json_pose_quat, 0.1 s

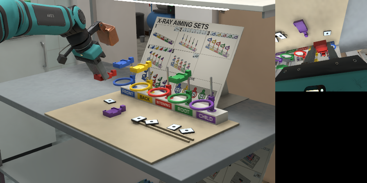R 484 485 130, 44 18 -88, -36 93 1, 38. Camera 92 -961 545, 32 90 -31, 94 -35 -4
{"arm": {"position": [0.484, 0.485, 0.130], "rotation": [0.242, -0.177, 0.953, 0.048], "gripper": 0.038}}

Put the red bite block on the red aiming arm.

{"arm": {"position": [0.531, 0.439, 0.165], "rotation": [0.251, -0.173, 0.951, 0.045], "gripper": 0.030}}
